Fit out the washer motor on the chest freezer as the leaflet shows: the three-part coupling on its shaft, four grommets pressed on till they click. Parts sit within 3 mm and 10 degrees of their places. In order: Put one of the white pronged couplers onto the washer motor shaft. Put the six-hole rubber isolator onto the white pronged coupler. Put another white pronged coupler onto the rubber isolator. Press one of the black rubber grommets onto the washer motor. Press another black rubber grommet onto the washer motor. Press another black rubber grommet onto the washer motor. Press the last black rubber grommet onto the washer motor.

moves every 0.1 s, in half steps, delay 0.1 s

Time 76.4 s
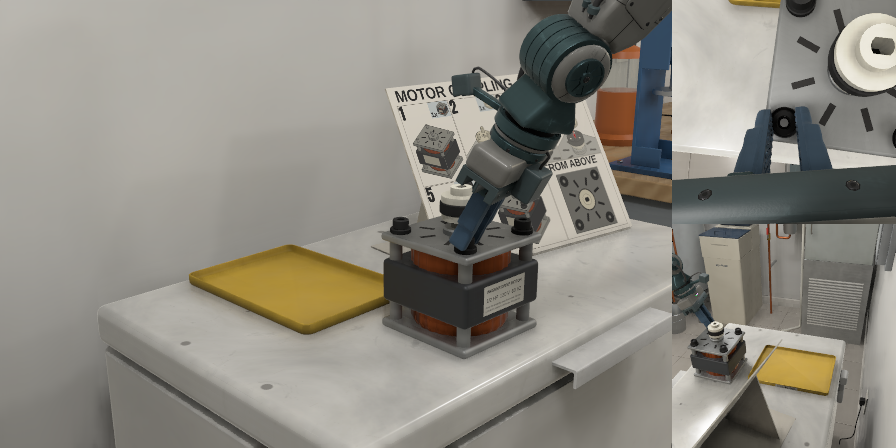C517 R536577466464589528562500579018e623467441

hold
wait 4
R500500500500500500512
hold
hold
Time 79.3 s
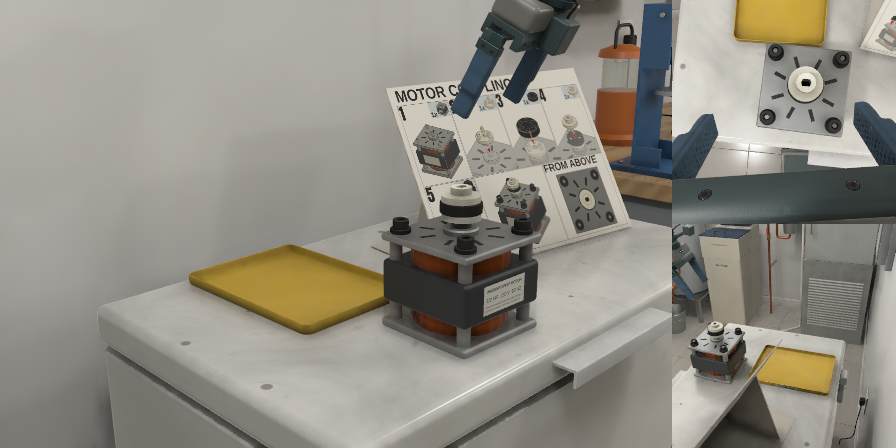C517 R541539471464589528562500579110e648467443

hold
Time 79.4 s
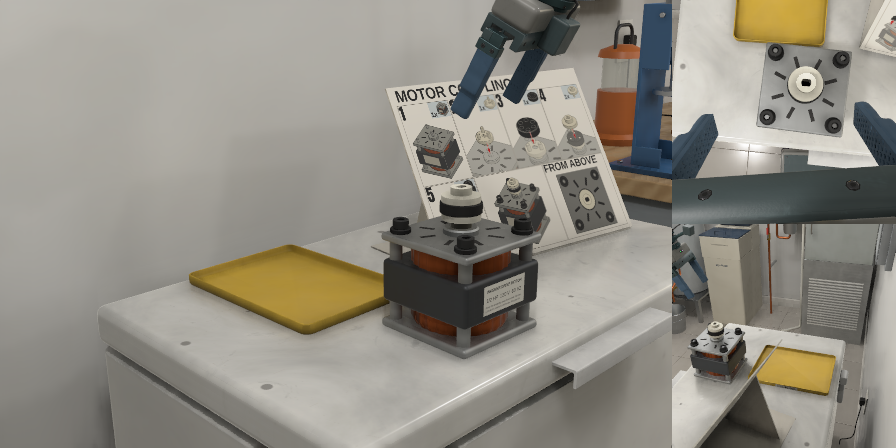C517 R541539471464589528562500579110e648467443

done
